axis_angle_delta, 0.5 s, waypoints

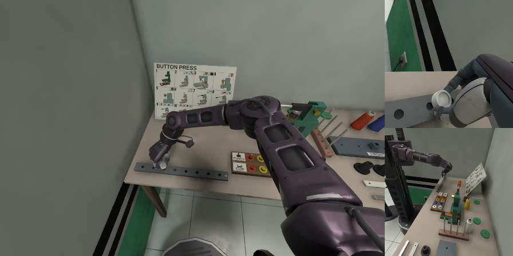R 442 64 52, 0 0 -100, -50 86 0, 11, tips 13 22 104, 13 55 105, 5 37 55, -8 34 50, -18 33 46. Base. Camera 130 -12 602, 66 -9 -75, -14 -99 0

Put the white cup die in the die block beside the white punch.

position: 0.1 -0.5 3.5; rotation: -0.19 0.54 0.82 0.1; gripper: 0.0; thumb: 0.1 1.1 -0.3; index: 0.2 -1.0 -0.3; middle: 0.0 0.1 -0.3; ring: 0.0 0.1 -0.3; little: 0.0 0.1 -0.2
base: 0.0 0.0 0.0
